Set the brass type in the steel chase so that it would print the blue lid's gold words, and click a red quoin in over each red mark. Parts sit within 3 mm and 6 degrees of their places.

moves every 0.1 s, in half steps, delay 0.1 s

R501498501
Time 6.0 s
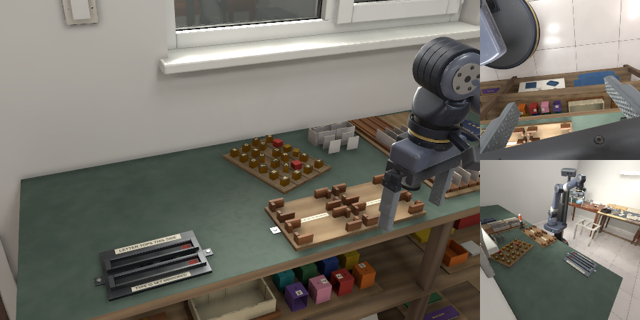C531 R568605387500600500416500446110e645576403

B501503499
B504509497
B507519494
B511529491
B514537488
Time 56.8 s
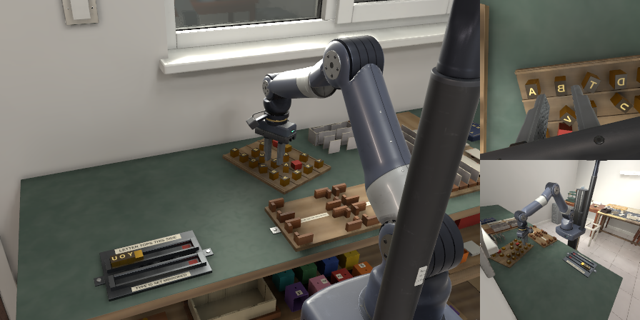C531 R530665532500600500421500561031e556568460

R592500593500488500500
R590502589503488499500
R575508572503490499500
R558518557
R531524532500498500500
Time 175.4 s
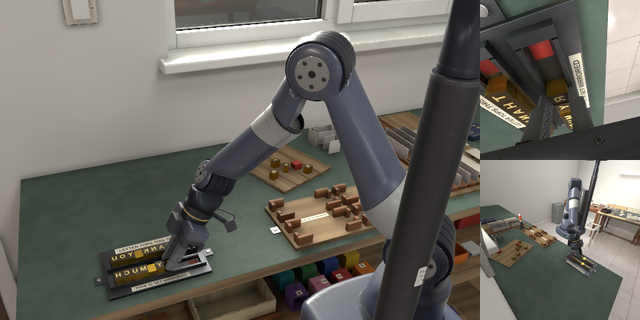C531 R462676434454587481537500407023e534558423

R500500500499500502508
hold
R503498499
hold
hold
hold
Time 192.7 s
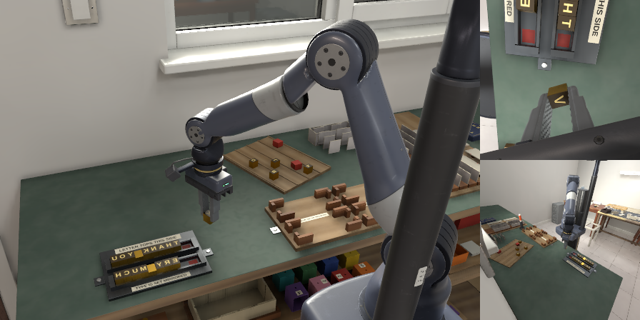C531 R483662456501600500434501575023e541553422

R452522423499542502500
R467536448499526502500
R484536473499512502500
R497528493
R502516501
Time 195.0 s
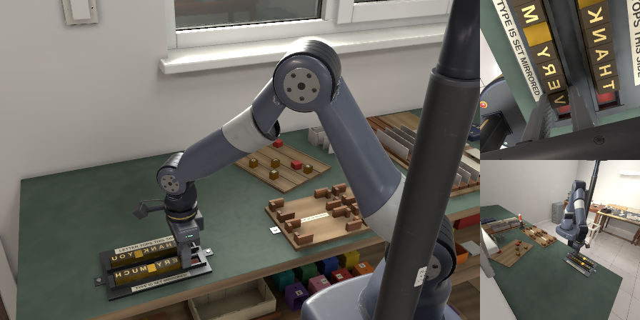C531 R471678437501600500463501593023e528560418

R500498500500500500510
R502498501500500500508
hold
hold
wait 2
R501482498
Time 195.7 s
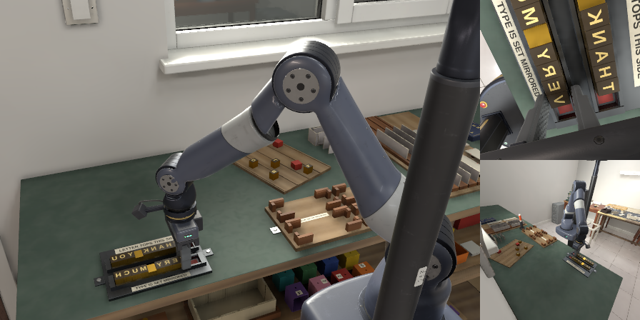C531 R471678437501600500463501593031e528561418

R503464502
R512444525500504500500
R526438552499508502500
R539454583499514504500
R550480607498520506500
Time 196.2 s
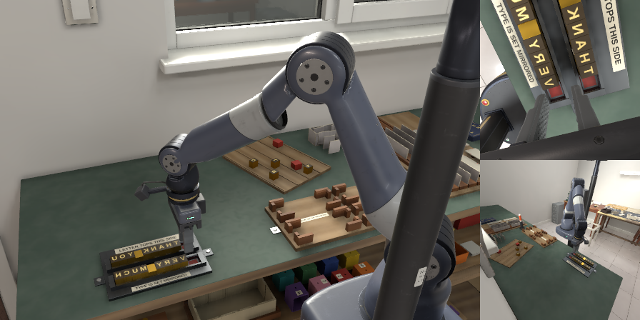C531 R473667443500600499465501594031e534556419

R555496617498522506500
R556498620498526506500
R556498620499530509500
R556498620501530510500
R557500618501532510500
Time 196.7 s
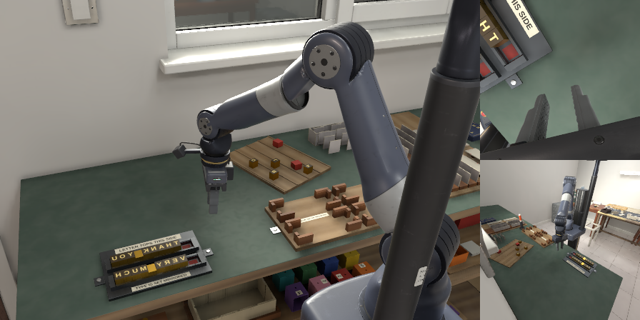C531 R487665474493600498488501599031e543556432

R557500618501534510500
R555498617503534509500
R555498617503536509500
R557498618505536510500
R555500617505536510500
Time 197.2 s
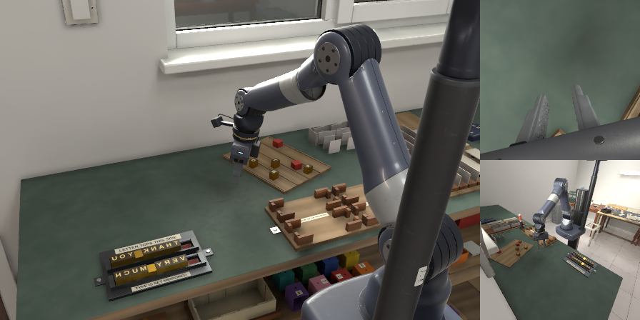C531 R502665507484599503520501598031e550560447

R555500617505536510500
R555500617505534510500
R555498617506532509500
R555498617507532507500
R553498616507530507500
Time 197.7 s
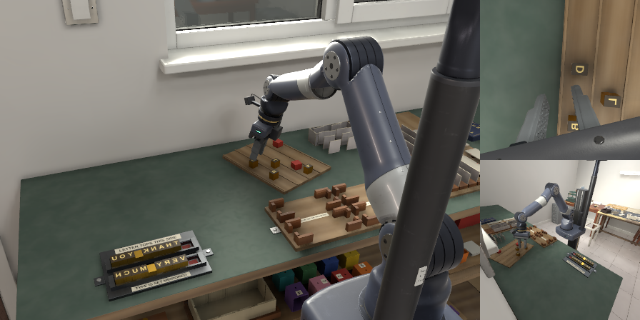C531 R516665540477596513551501586031e557570462

R555498617507528507500
R553498616506526506500
R553500613506522506500
R545510596505516503500
R532518571503512502500
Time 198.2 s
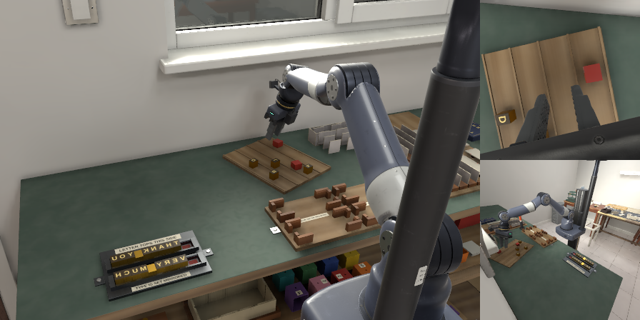C531 R531665572476594524571501571031e563589479

R518526538
R507524512503502499500
R500512500
hold
hold
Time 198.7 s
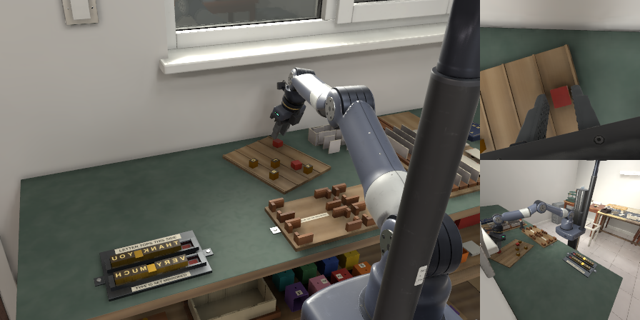C531 R535671582477594526575500566031e565602485

hold
hold
hold
R499498497
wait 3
R501506498
R502514497
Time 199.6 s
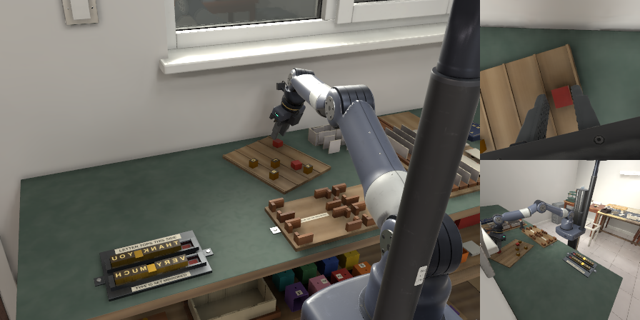C531 R535671582477594527575500566031e565602485

R502518497
R501518498
R501514498
R501508498502502501469
R501502498
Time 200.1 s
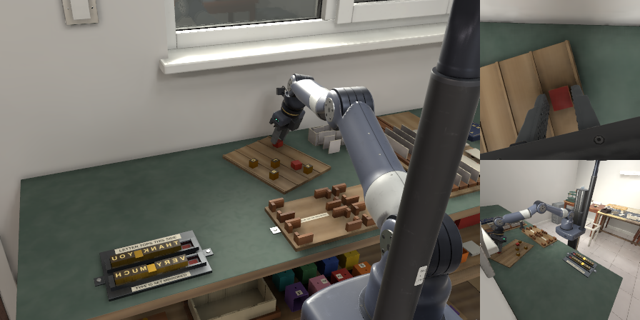C531 R535675582477594527575500566031e565603485

R501498498500500500500
hold
R501494498
R501474498
R499450494
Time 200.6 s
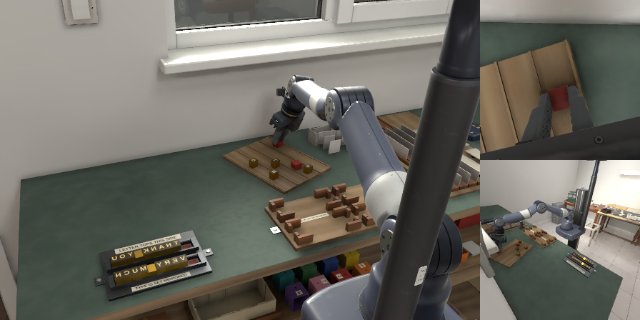C531 R535676582476593527575500566023e565603485

R490434475500496500500
R477434447500492500500
R465456415500486500500
R454480391500480500500
R452494380497476501500
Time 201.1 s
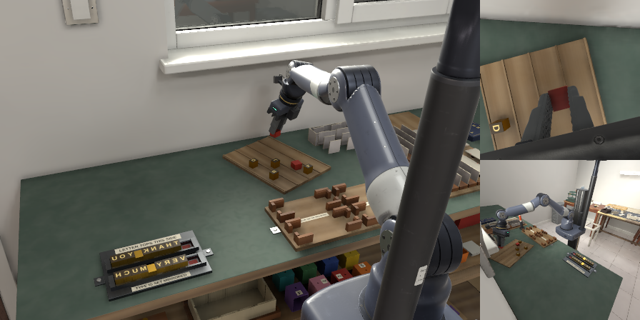C531 R530662571475593526571500570023e564585476

R452498380497472501500
R451500382498470499500
R451500382498468499500
R452500380497468501500
R452498380499466502500
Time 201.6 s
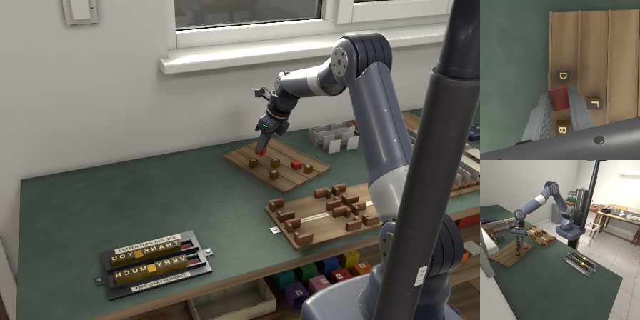C531 R517661539469593518550500587023e560566459

R452498380500464500500
R450498379498462499500
R451498382497464501500
R451498382497464501500
R451498382500464500500
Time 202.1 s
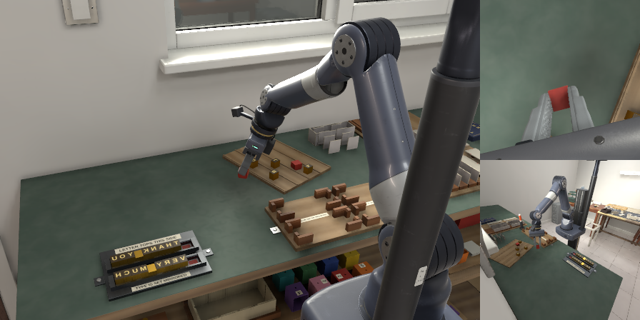C531 R503661506465593507519500598023e557556444

R451498382500464500500
R451498382497466501500
R451498382497468501500
R452500380500470500500
R451498382500472500500
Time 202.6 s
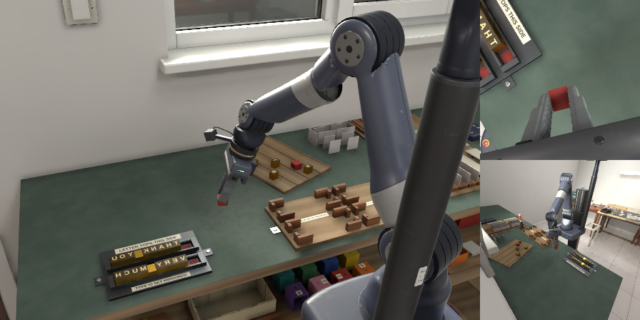C531 R490661473465594495486500599023e553551430

R449500381497474501500
R452504387497478501500
R464520409499484502500
R473532435499490502500
R486536467
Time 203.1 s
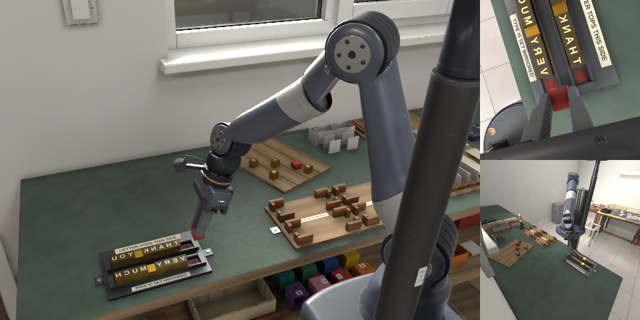C531 R477663443467594487464500593023e548549420

R497530491
R502516501500500500500
hold
hold
hold
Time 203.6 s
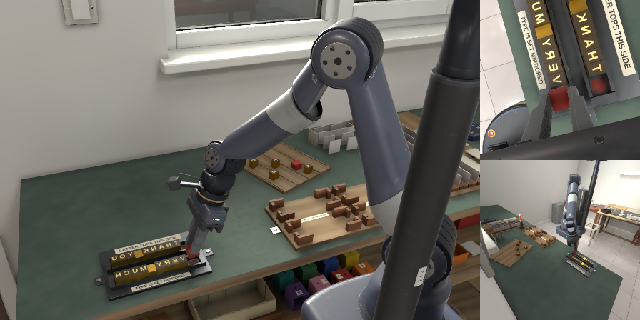C531 R475670439468594486463501593023e543552421

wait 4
R504508501
R504518501
R503522499
R501520498
R503516499
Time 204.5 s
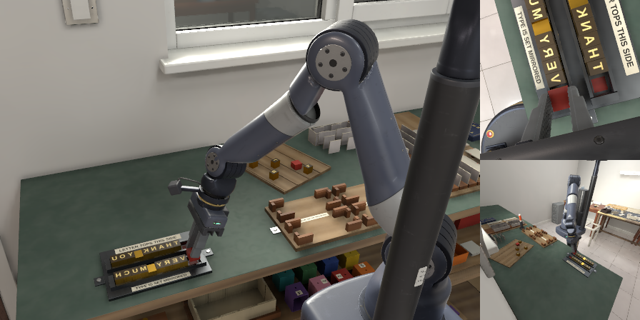C531 R475673439468594486463501593023e541553422

R503514499
R502516501
R503518499
R503522499
R503528499
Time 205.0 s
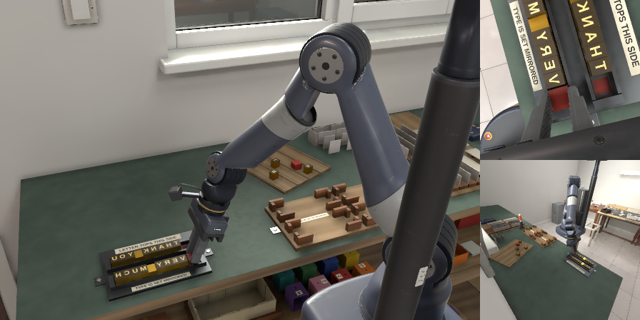C531 R475676439467593486463500593023e539554423

R503530499
hold
hold
R503520499
R503512499
R503504499
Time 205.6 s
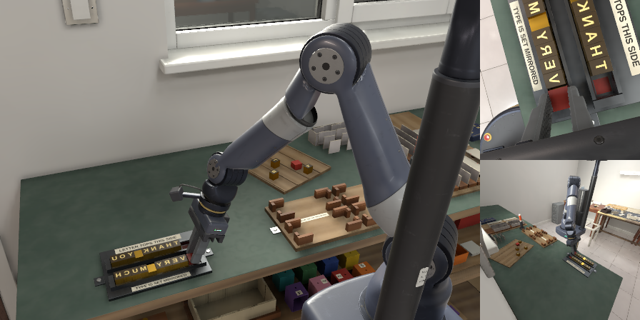C531 R475677439466593486463500593023e539555423

R502496501
hold
hold
R503498499500500500500
hold
hold
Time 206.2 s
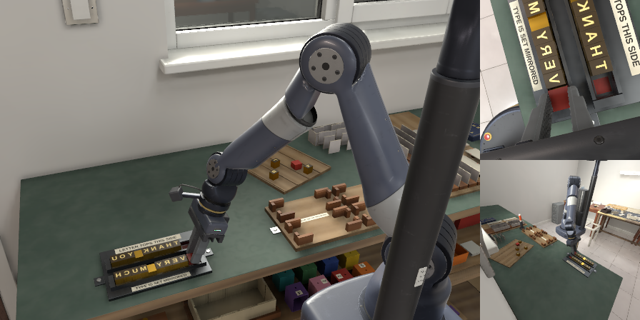C531 R475677439466593486463500593023e539554423

hold
R502498501500500500510
R502498501500500500508
hold
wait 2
R503488499
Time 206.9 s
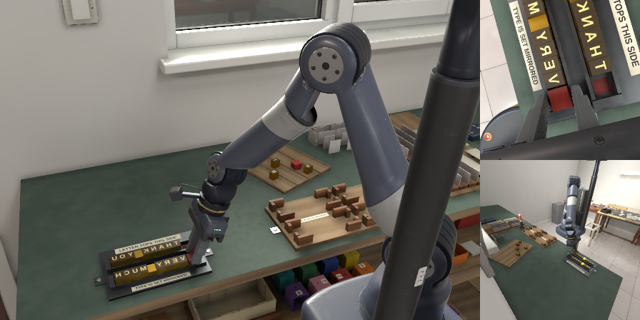C531 R475676439467593486463500593031e539554423

R504472501
R514452519499500497500
R529440543
R551454572502498497500
R566480593504498493500
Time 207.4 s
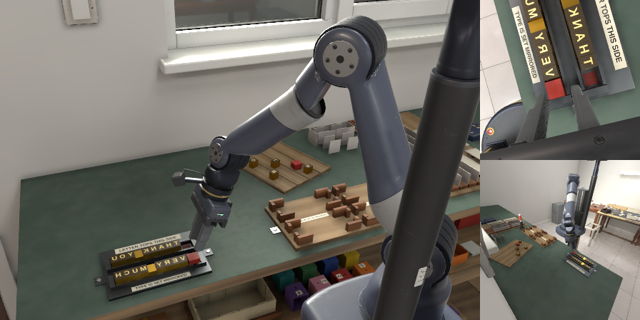C531 R478667444468594486463501593031e546551422

R573496605504498491500
R574500606504498491500
R574500606505498489500
R574502606506498487500
R574502606506498487500
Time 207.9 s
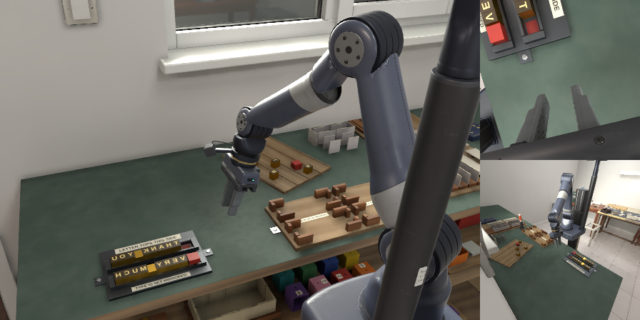C531 R497665471475596489461501592031e553551432

R574502606506498487500
R573500607508498488500
R575500609508498488500
R574500606506498487500
R574500606506498487500
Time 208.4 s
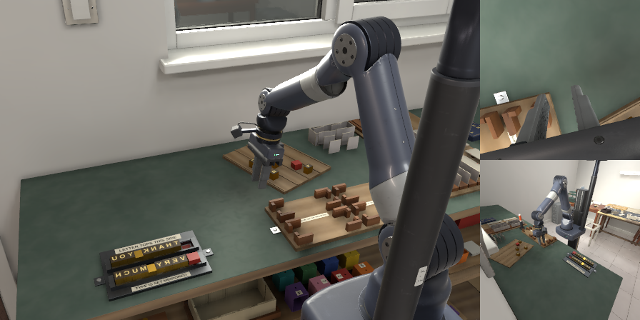C531 R517665500486599494459500591031e557556445

R573502605507498490500
R574502606507498490500
R574500603504498491500
R572500602505498492500
R562510588504500493500
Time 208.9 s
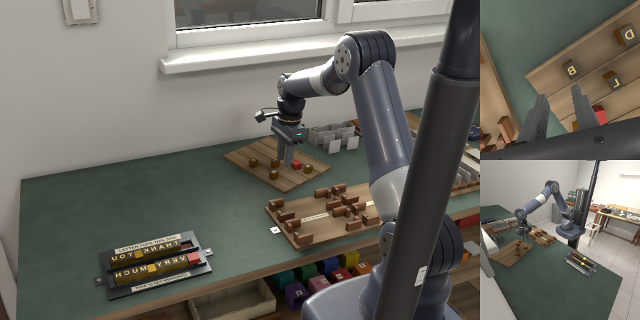C531 R537665530496600497458501591031e562566461

R548522569503500495500
R527528539
R511526512
R500516500
R498506499
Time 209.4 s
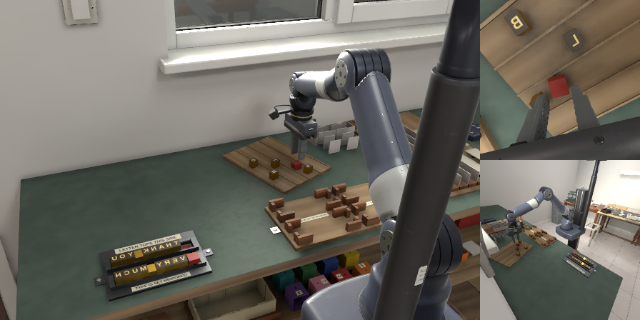C531 R548670545500600499457501590031e565577471

hold
hold
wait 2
R501498496
hold
hold
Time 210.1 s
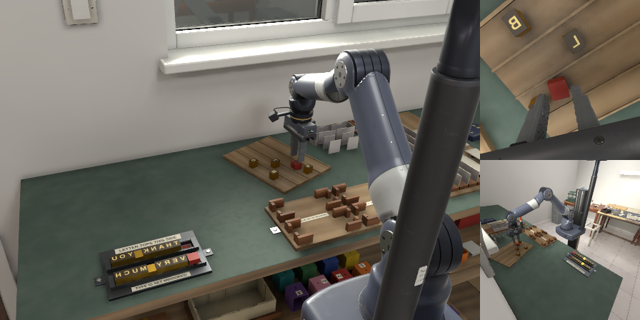C531 R547671545500600500457500590031e565577471

hold
R501508498
R501516498
R501522498
R501522498
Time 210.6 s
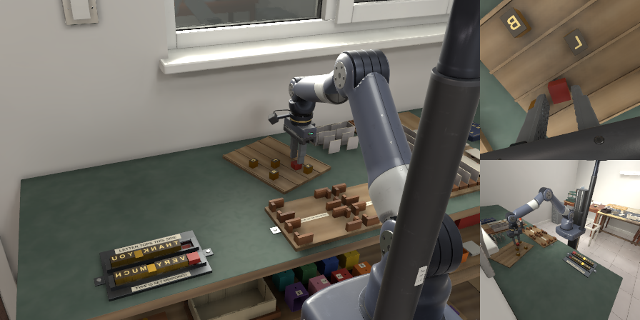C531 R547674545500600500457500590031e565578471

R501516498
R501506498500500500469
hold
hold
hold
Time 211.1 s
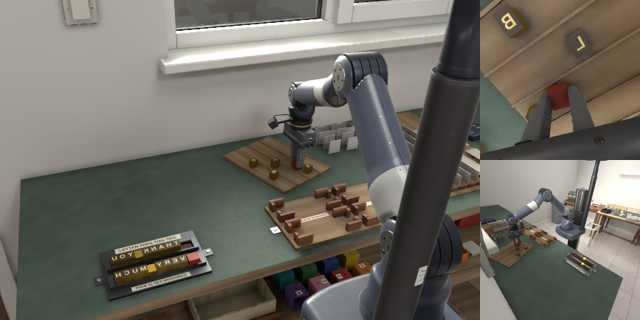C531 R547677545500600499457500590023e564579473

R500494500
R500474500
R498450496
R485436479
R466438457
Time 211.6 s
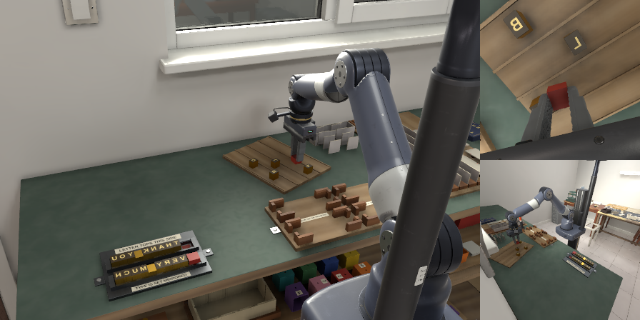C531 R547670544500600500457500590023e565577471

R446456433
R431480415
R422494406500502500500
R420498403
R424498405
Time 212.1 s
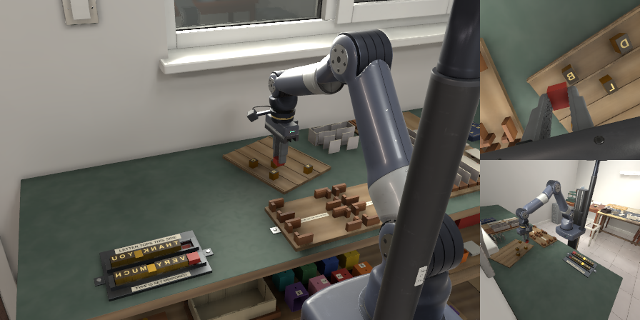C531 R529662524500600500458500591023e559564457

R424498405499502502500
R422498404
R422498404500502500500
R422498407498504499500
R422500407
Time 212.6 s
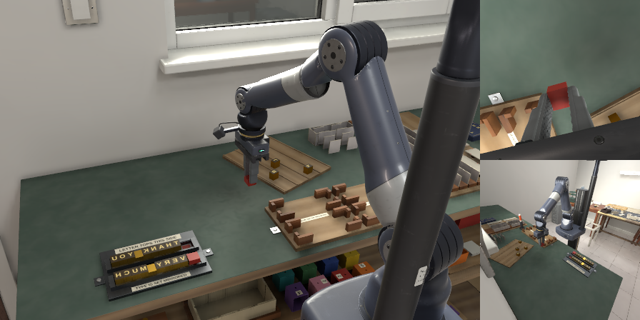C531 R508662497501600500460500591023e551557443

R424498405499502502500
R424498405
R424498405499502502500
R424500405
R424500408
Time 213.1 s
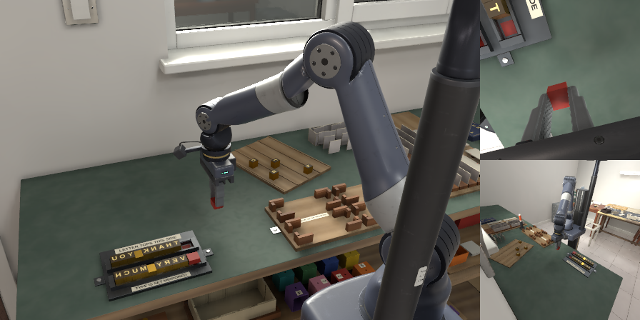C531 R486662471501600500462500592023e542556431

R426506411
R442520428497502501500
R460534448
R481536474
R495530492
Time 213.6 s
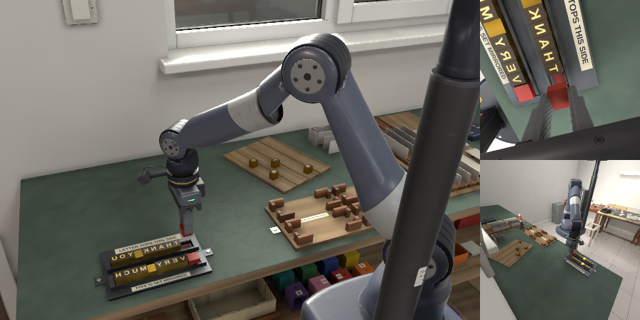C531 R471668452501600499462501593023e532559424

R502516501
hold
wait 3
R504498501
hold
R503498502
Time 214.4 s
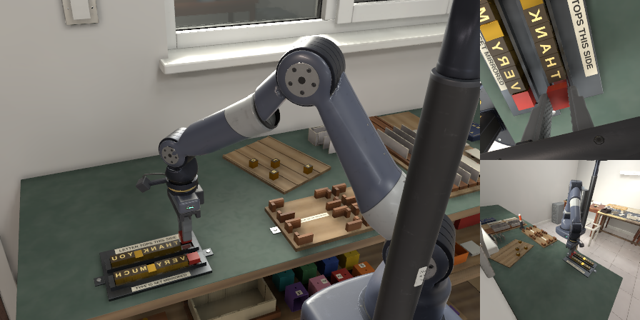C531 R471671452501600499463501593023e530560424

hold
hold
hold
R503508499502500501500
R503518499503500499500
R503520499
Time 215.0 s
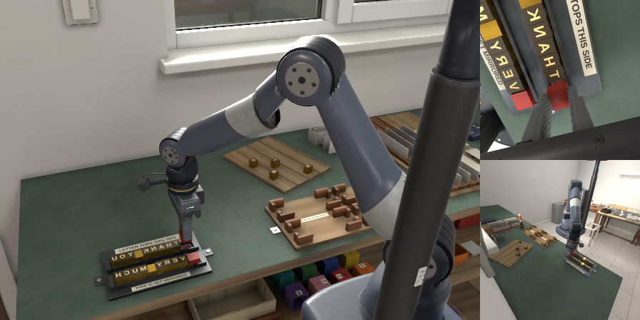C531 R471672452500600499463501593023e530561424

R503518499
R503516499
R500514500
R500516500
R503520499
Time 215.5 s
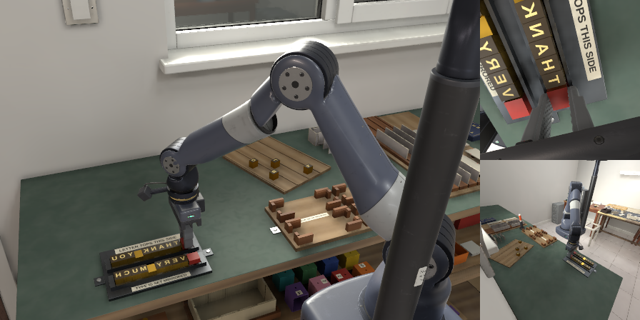C531 R471677452501600500463500593023e528563425

R503526499
R503532499
R503532499
hold
hold
